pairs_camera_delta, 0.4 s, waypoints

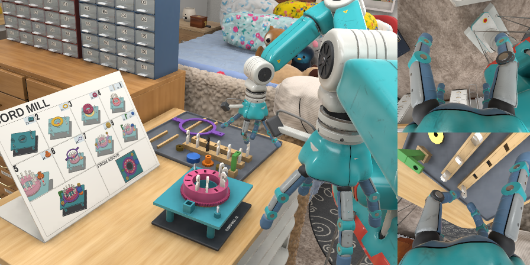R 154 17 1266, -6 89 45, 55 -34 76, 23, tips 0 -18 123, 95 0 110, 0 18 123, -92 0 112. L 160 114 545, -5 90 44, -9 -45 89, 126, tips 0 73 123, 73 0 123, 0 -73 123, -73 0 123. Base. Camera 1380, 5 -90 -44

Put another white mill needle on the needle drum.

R: position x=-2 y=+14 z=+7 rotation rx=-0.2 ry=+0.6 rz=-0.2 grip=-14 thumb thumb_x=+0 thumb_y=+6 thumb_z=+0 index index_x=+2 index_y=+0 index_z=-2 middle middle_x=+0 middle_y=-9 middle_z=+0 ring ring_x=-3 ring_y=+0 ring_z=-3 | L: position x=+0 y=+0 z=+0 | base forward=+0 left=+0 turn_left=+0.0
